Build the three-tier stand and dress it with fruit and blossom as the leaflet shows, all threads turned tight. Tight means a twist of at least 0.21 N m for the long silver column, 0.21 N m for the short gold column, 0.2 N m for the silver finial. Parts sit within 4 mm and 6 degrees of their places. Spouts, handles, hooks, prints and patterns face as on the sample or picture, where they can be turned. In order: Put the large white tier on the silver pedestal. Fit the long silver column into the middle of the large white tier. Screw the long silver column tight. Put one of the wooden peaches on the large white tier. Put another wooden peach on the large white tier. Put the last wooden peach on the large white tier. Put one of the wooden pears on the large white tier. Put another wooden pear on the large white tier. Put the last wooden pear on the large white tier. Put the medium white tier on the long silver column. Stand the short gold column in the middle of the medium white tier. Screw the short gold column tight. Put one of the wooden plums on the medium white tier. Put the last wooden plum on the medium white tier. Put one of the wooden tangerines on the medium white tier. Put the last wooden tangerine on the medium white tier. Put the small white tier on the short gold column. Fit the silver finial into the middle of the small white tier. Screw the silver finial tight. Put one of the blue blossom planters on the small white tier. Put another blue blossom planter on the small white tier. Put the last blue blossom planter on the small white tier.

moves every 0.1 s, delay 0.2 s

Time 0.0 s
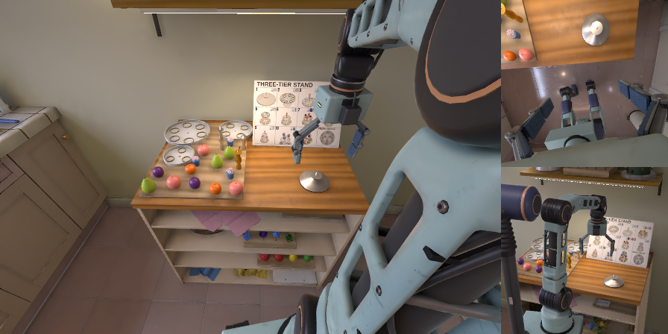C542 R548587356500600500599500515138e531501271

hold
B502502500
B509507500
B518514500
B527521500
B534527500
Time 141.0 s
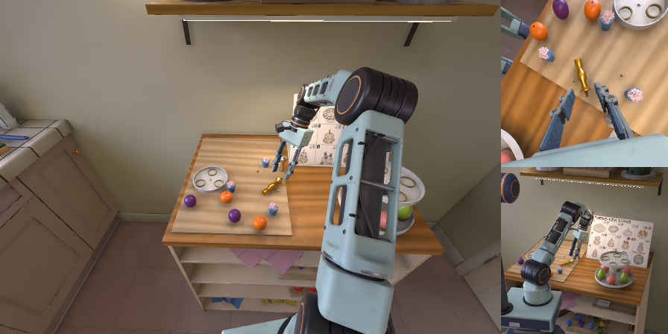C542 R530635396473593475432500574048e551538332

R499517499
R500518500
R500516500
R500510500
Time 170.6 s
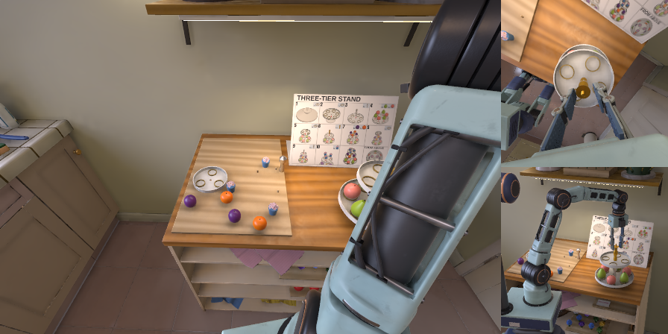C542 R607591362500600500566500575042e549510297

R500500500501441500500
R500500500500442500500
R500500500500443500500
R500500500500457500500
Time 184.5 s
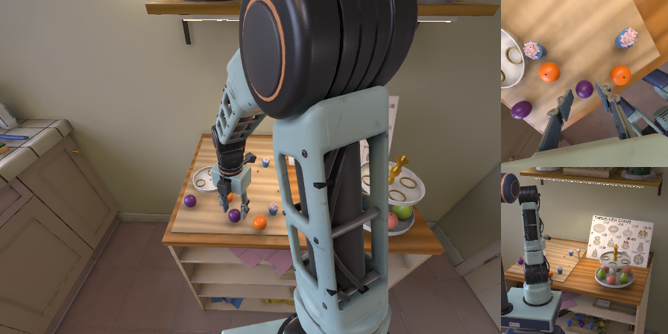C542 R487639353500600500590501457055e512509294

hold
hold
R500500500500500500478
hold
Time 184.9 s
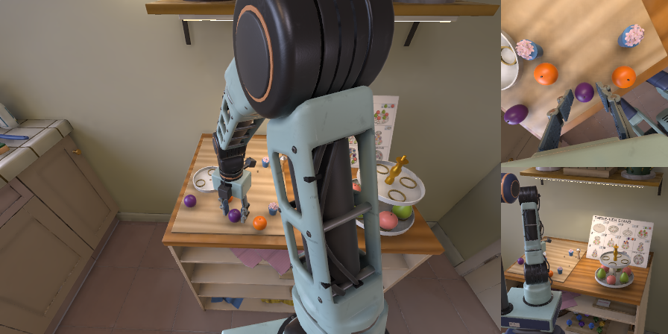C542 R487643354499600500590501457055e511510297

hold
hold
hold
hold
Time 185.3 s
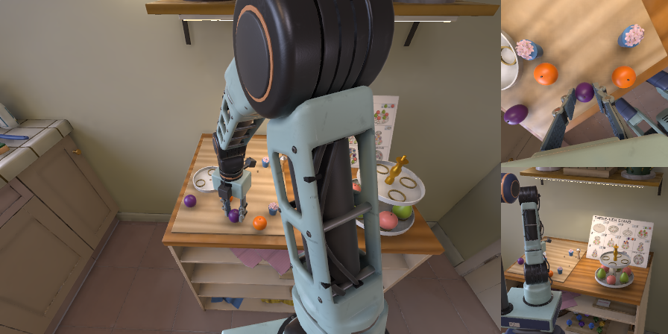C542 R487643354500600500590501457040e511510297

R500500500500500500491
hold
hold
hold
hold
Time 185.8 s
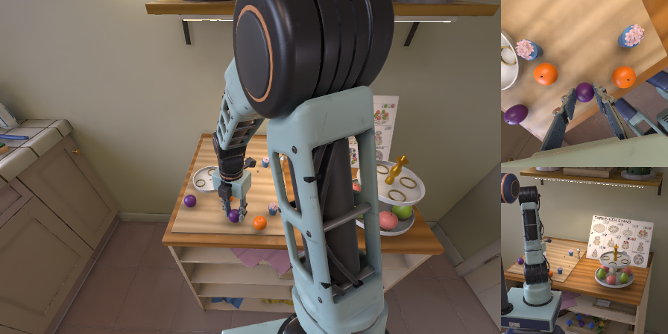C542 R487643354500600500590501457040e511510297

R500496500
R500491500
R500485500
R501481500
R508477499
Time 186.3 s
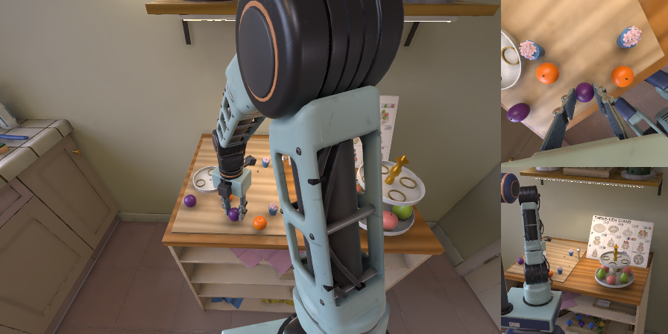C542 R487640353499600500590501457040e511509295

R518475499
R531474498500502500500
R541473498500503500500
R547473498500506500500
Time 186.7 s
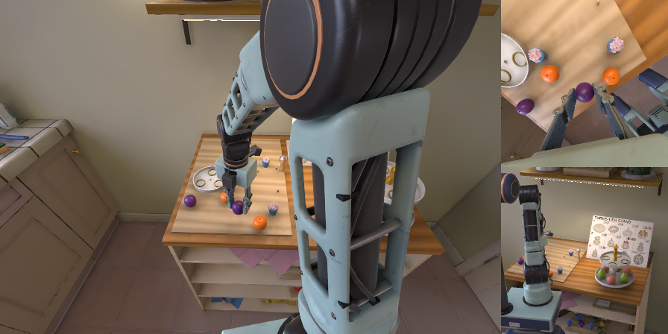C542 R493630353499600501590501457040e516506289

R548474498499509500500
R548476498499511499500
R549476498500514499500
R550475498500516499500
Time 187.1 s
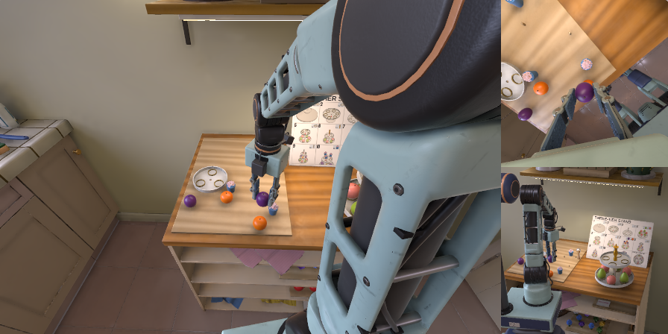C542 R510620352498600501586502449040e525503279

R550475498499516500500
R550476499499516499500
R550476499500516499500
R549477499500515499500
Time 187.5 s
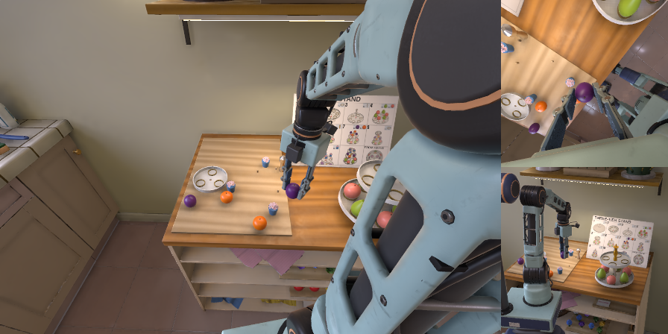C542 R534608351498600501571502429039e530501271

R550477499500516499500
R550478499499516500500
R550478499499516500500
R550479499500515499500
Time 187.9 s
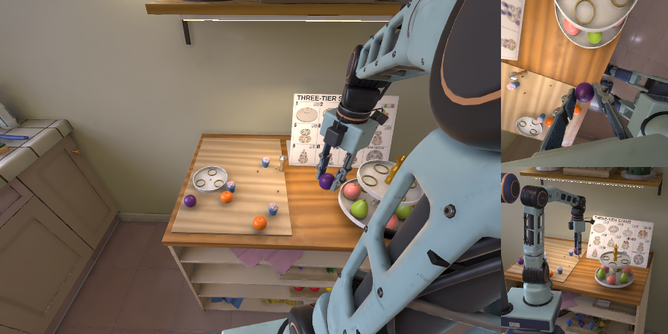C542 R556597351499600501552502415040e532501269

R551479499500516499500
R552480499500516499500
R551482500500515499500
R552483500500516499500
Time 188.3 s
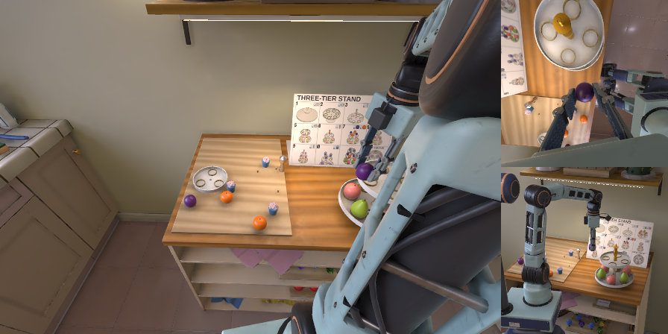C542 R578588350498600501530501405040e534502275

R553485501500515500500
R554490503500514500500e514513539
R552497507500512499500
R545509513500509499500
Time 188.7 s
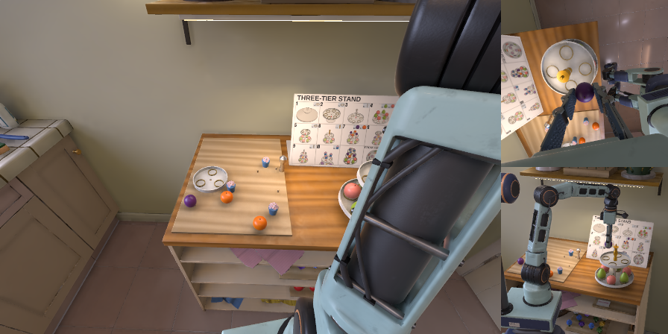C542 R601581350498600501508501400039e538505287

R536521518500507499500
R523530519
R512534517500501499500
R504528511
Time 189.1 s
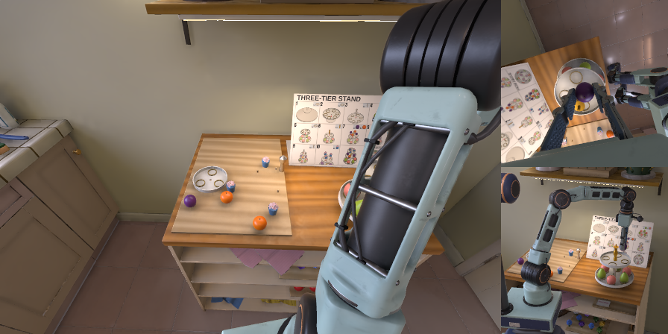C542 R619586356498600500495500400039e547513304

R500518505
R499508502
R499503500
hold
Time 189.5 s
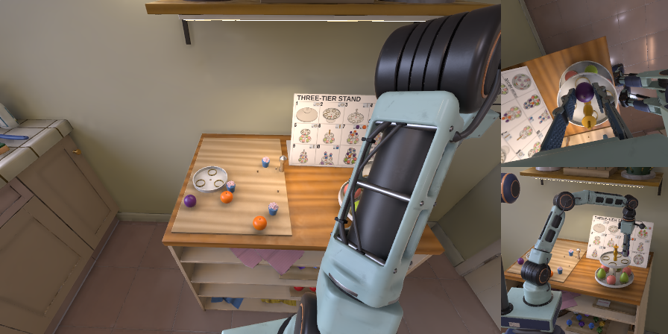C542 R621597360499600500495500400039e550517310

hold
R500502502
R501506503
R501512504
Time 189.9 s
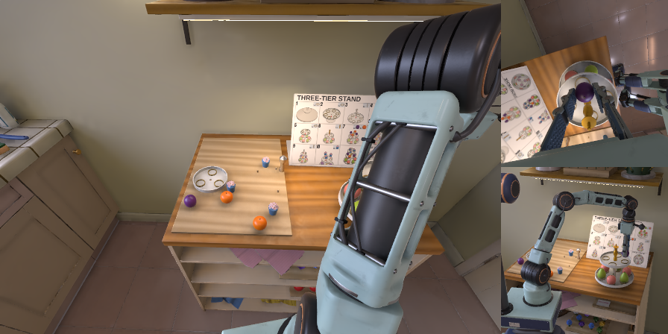C542 R621597360499600501495500400039e550517310

R500516504501500499500
R500516503
R500514501
R500510500
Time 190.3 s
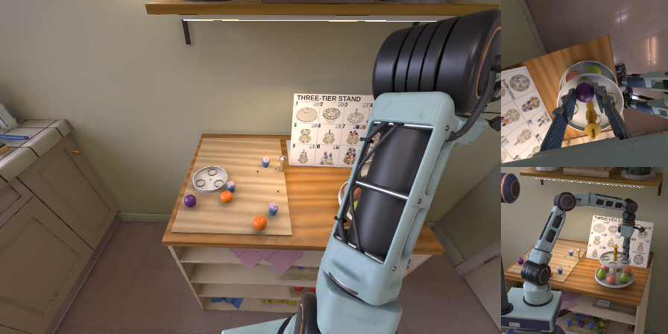C542 R621603361500600501495501400039e550518311

R500506500
hold
hold
hold
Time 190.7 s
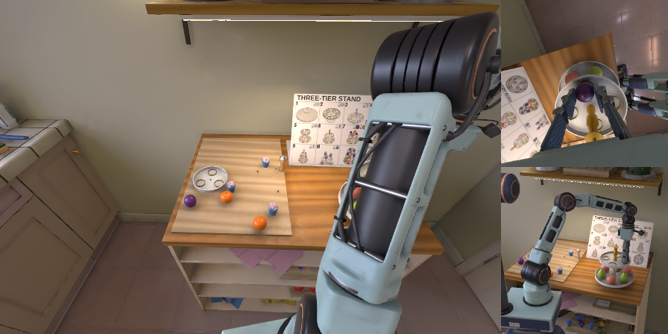C542 R621606362500600501495501400039e550519312

R500500500
R500501500
R500502500
R500500500
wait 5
R500500500500500500512
hold
hold
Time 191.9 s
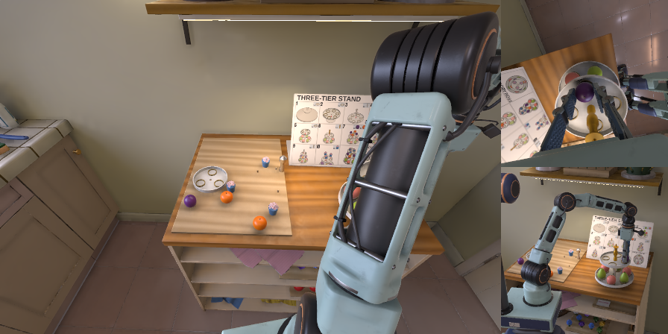C542 R621606362500600501495501400040e550519312

hold
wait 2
R500496500
R500491500
R500485500
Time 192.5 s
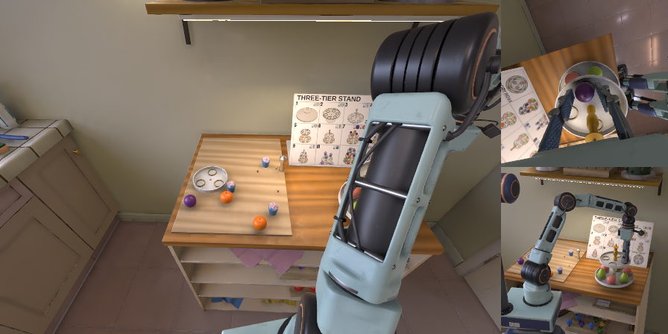C542 R621606362500600501495501400052e550519312

R499480500
R497472500
R491465500
R481460501500499500500
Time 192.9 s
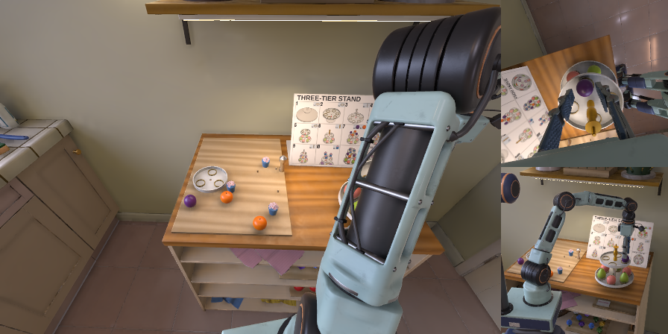C542 R621599362500600501495501400052e550518311

R470461501499498500500
R459468502499496500500
R452477502500493500500
R448488502500491501500
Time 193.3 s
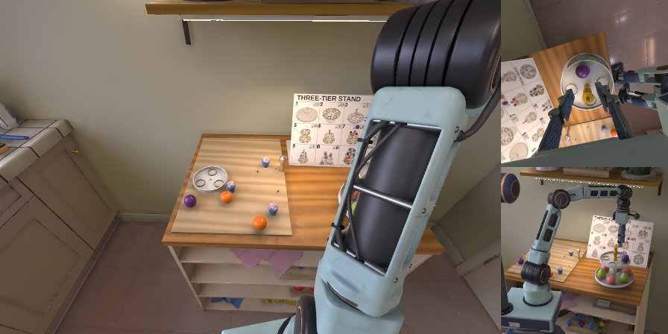C542 R611582362500600501497501400052e545513305

R447496503500490501500
R447504504499488501500
R446509503499487500500
R447512502500487500500
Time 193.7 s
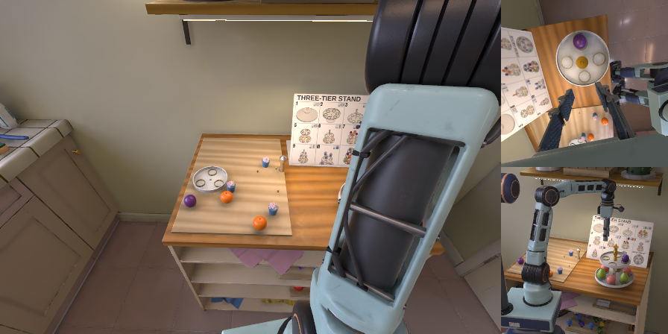C542 R589578363500600502511502401052e536507294

R447513503500487501500
R449514503500487501500
R449516503500487501504
R449516502500487500500
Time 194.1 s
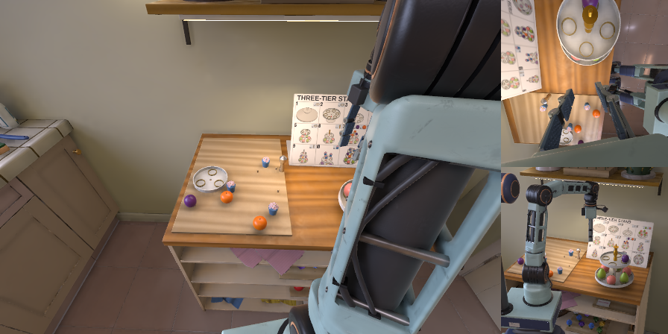C542 R568582364500600501528501404052e531504285

R449516503500487500500
R448516503500487501500
R448516502500487501500
R449516502500488501500
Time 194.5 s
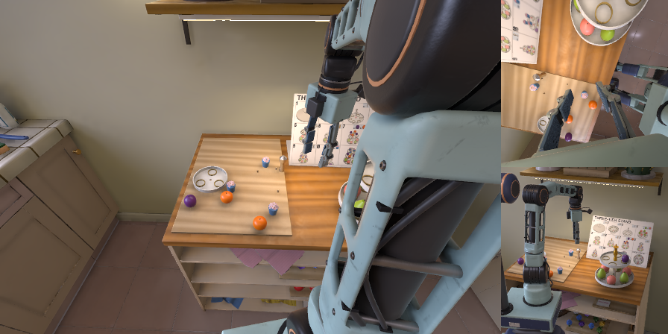C542 R543590366501600501548501413056e528503280

R449517503500488500500
R449518503500487500500
R449517502500487501500
R449518502500487501500
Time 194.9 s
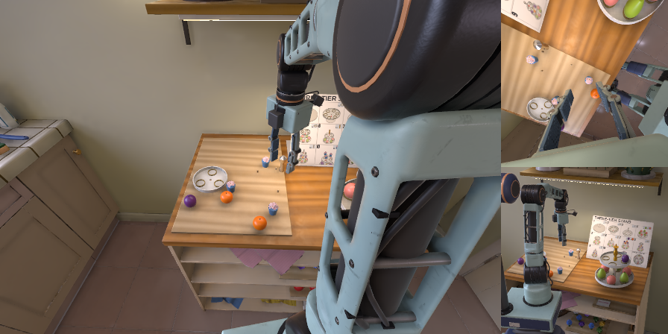C542 R521598367501600501564500423056e525503281

R449518503500487501500
R450518503500487500500
R450519502500487500500
R449519502501487501500
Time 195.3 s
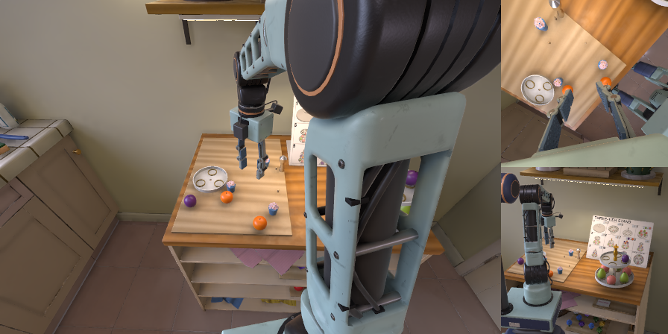C542 R499606368500600500578500437056e519505287

R450519502500488501500
R450519502500490501500
R450520503500491501500
R451521503501493501500e472515514
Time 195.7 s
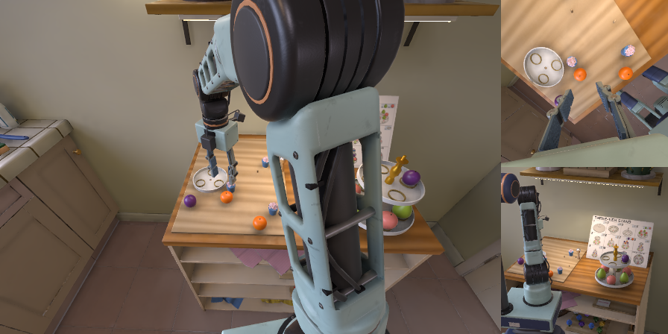C542 R476614369501600500588500453056e510509294

R451522502501495500500
R457522502
R467522502500499501500
R480519501
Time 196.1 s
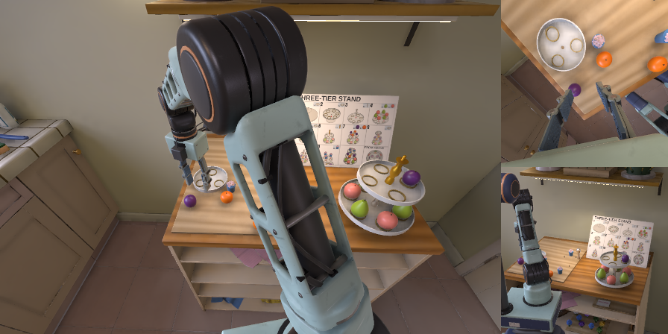C542 R455623370501600500592499461056e498516301

R491513500
R497507500
hold
hold
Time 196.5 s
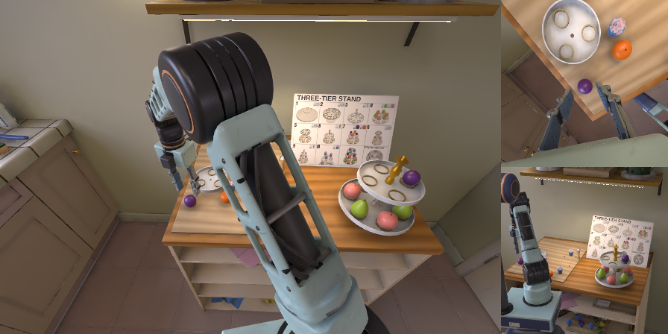C542 R447630370500600500592500462056e492521305

hold
R500503499
R500508498
R500516497
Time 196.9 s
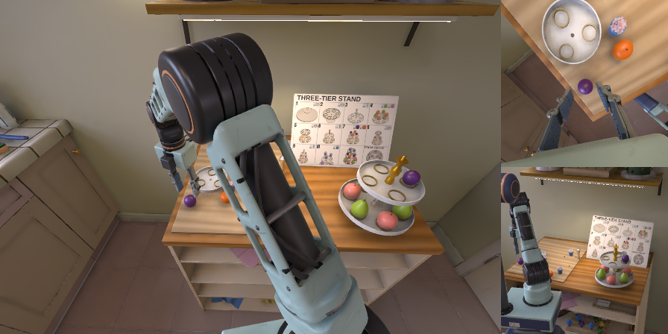C542 R447631370500600500592500462056e492521305

R499520497
R499521498
R500518499500500501500
R500512500
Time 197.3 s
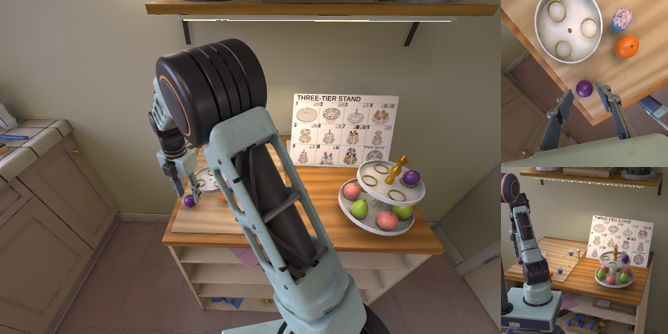C542 R447638369500600500592500462056e490523306

R500506500
hold
R500501500
R500500500500500500478
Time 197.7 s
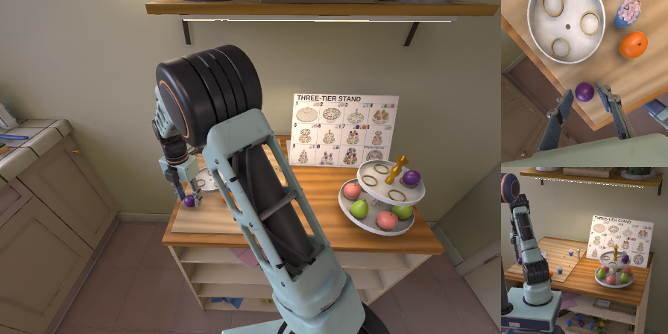C542 R447642369499600500592501462056e489525308

hold
hold
hold
hold
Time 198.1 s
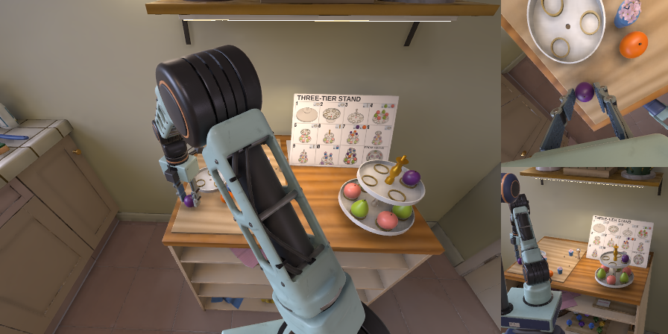C542 R447642369499600500592501462041e489525308

hold
hold
R500500500500500500490
hold
hold
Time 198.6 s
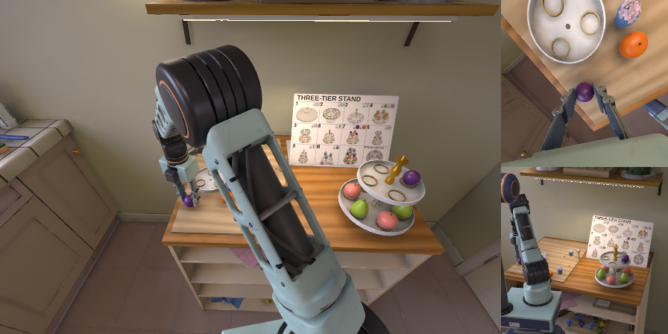C542 R447642369499600500592501462040e489525308

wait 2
R500496500
R500491500
R500485500
R502481500
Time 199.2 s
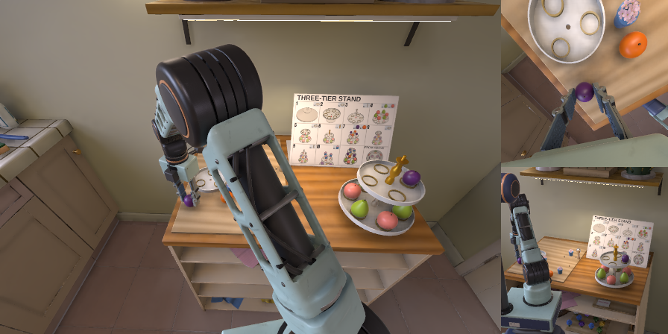C542 R447642369499600500592501462040e489524308

R508479500
R516480499
R529482499500501500500
R541483499500503500500
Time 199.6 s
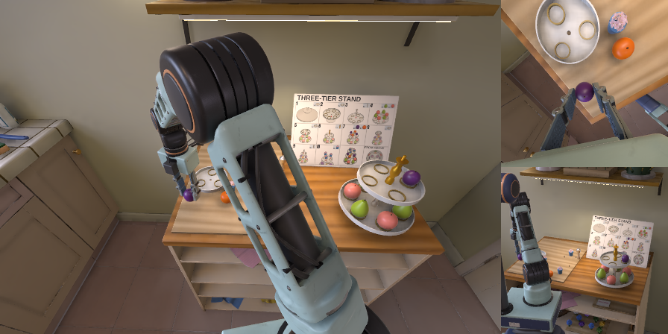C542 R449633369499600500592501462040e492521305

R548484498499506500500
R550484497499509499500
R550484497499512499500
R552484498500514499500
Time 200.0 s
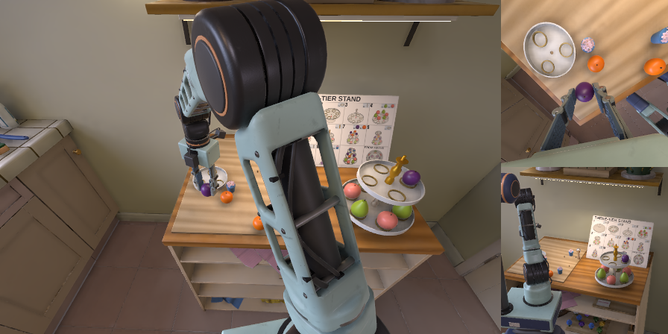C542 R467626368498600500590502456040e502514300

R551485498500515499500
R552485497499516499500
R552484497499517500500
R551485498500517500500
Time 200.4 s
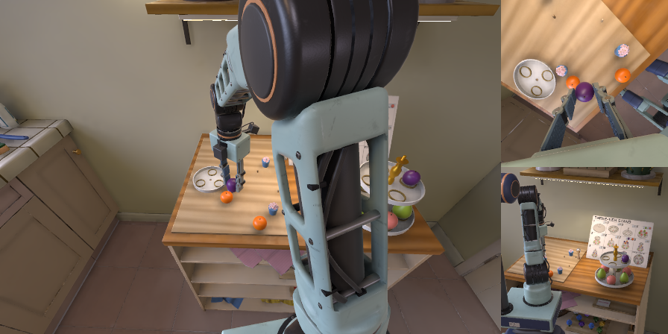C542 R489619367499600501578501438040e512508293

R550485498500516499500
R551485498499516499500
R552485498499516499500
R551486498500516500500
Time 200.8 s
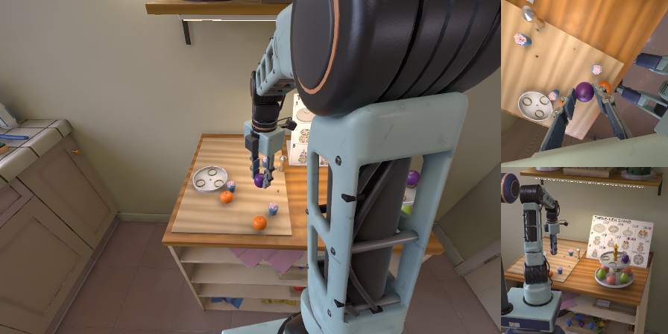C542 R512613366499600501560501420040e520505287

R551486498500516499500
R552486497500516499500
R552487498500516499500
R552487498500516500500
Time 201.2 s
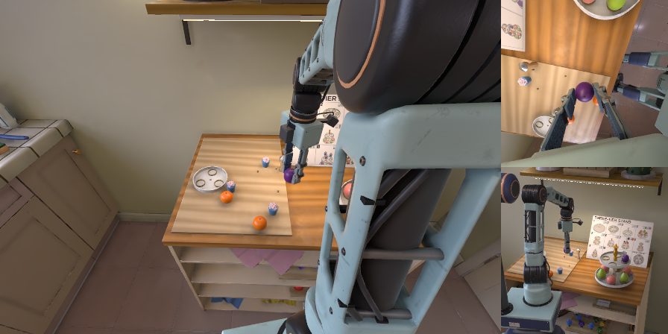C542 R534606365499600501539501408040e525504284

R551487498500516500500
R552487498499516499500
R551487498499515499500
R552488498500513499500
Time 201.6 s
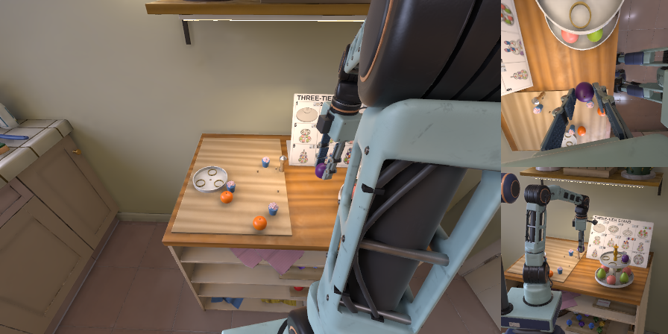C542 R557601364498600501516501401040e529504284

R552488498500510499500
R551489498500507500500
R543494498500504500500
R535500498
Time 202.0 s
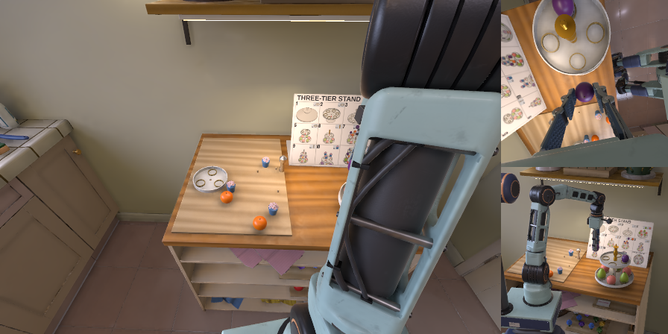C542 R579595363499600500498500400040e532505290

R520505499
R509509500
R502506500
hold
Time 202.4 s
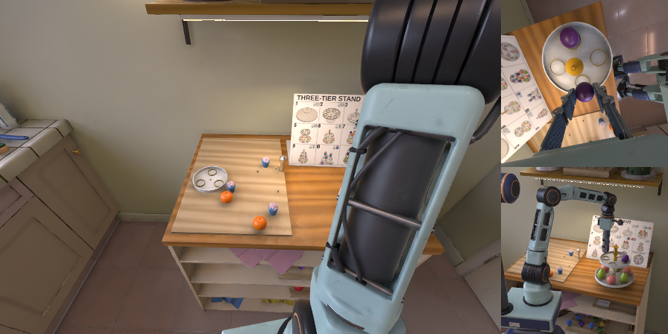C542 R592596362499600500496500400040e536508297

hold
R500503501
R501507502
R501512502501500499500
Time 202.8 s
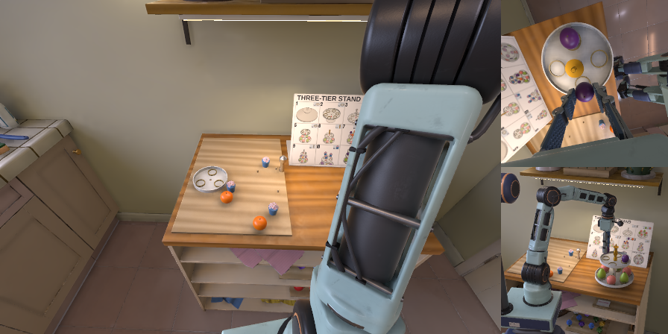C542 R592597362499600501496501400040e536508297

R500516502
R499517502
R500515502
R500510500
